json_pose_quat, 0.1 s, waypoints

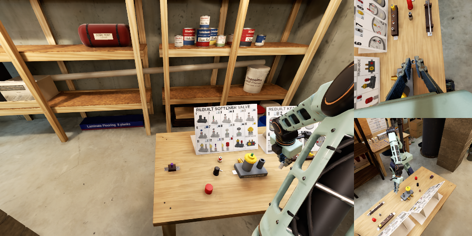R 413 -423 150, 10 -45 -89, -98 -21 -1, 15. Base. Camera 9 128 697, 83 -7 -56, -8 -100 0
{"arm": {"position": [0.413, -0.423, 0.150], "rotation": [0.148, 0.755, -0.610, 0.187], "gripper": 0.015}, "base": [0.000, 0.000, 0.000]}

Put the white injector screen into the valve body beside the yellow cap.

{"arm": {"position": [0.413, -0.395, 0.155], "rotation": [0.145, 0.764, -0.602, 0.183], "gripper": 0.000}}
